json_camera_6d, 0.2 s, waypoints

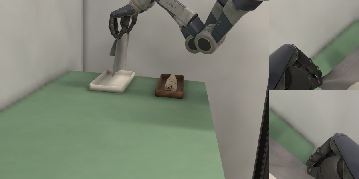R -40 -289 1591, -20 94 28, -98 -20 -2, 0, tips 15 38 125, 22 50 126, 4 48 126, -12 47 121, -27 49 109. L -74 -234 1388, -20 94 29, 94 26 -21, 0, tips 15 -36 125, 22 -50 126, 4 -48 126, -12 -47 121, -28 -49 110. Base. Camera 1176, 5 -96 -27
{"right": {"position": [-0.040, -0.289, 1.591], "rotation": [-0.040, 0.281, -0.959, -0.979, -0.202, -0.018], "gripper": 0.000, "thumb": [0.015, 0.038, 0.125], "index": [0.022, 0.050, 0.126], "middle": [0.004, 0.048, 0.126], "ring": [-0.012, 0.047, 0.121], "little": [-0.027, 0.049, 0.109]}, "left": {"position": [-0.074, -0.234, 1.388], "rotation": [0.276, -0.227, 0.934, 0.941, 0.262, -0.214], "gripper": 0.000, "thumb": [0.015, -0.036, 0.125], "index": [0.022, -0.050, 0.126], "middle": [0.004, -0.048, 0.126], "ring": [-0.012, -0.047, 0.121], "little": [-0.028, -0.049, 0.110]}, "base": [0.000, 0.000, 0.000]}

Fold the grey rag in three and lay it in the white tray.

{"right": {"position": [-0.040, -0.279, 1.593], "rotation": [-0.040, 0.281, -0.959, -0.979, -0.202, -0.018], "gripper": 0.000, "thumb": [0.016, 0.050, 0.121], "index": [0.021, 0.043, 0.124], "middle": [0.004, 0.044, 0.124], "ring": [-0.012, 0.047, 0.121], "little": [-0.027, 0.049, 0.109]}, "left": {"position": [-0.074, -0.222, 1.390], "rotation": [0.276, -0.227, 0.934, 0.941, 0.262, -0.214], "gripper": 0.000, "thumb": [0.016, -0.050, 0.121], "index": [0.021, -0.043, 0.123], "middle": [0.005, -0.044, 0.124], "ring": [-0.012, -0.047, 0.121], "little": [-0.028, -0.049, 0.110]}, "base": [0.000, 0.000, 0.000]}
